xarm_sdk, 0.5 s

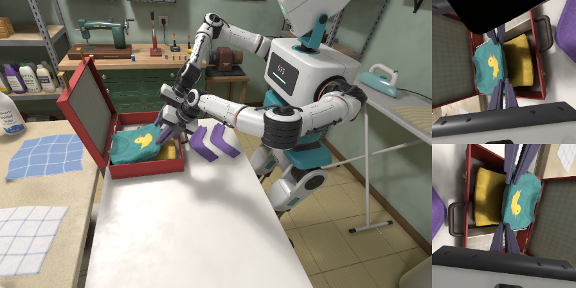R 610 -103 122, 55 -1 -84, 84 -2 55, 6. L 612 24 124, 52 -27 -81, -84 2 -55, 6. Base. Camera 618 729 681, -24 -74 -63, -96 26 7
right.set_servo_cartesian([609.6, -102.7, 121.6, 146.7, -0.1, 88.6])
right.set_gripper_position(42)
left.set_servo_cartesian([612.3, 24.1, 123.7, -145.9, -12.6, -99.7])
left.set_gripper_position(43)
base.move(0.0, 0.0, 0.0)

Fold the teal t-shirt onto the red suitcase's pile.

right.set_servo_cartesian([588.9, -102.4, 101.5, 150.5, 0.2, 88.5])
right.set_gripper_position(47)
left.set_servo_cartesian([592.1, 24.9, 103.2, -149.6, -12.9, -98.9])
left.set_gripper_position(51)
base.move(-0.1, 0.0, 0.0)
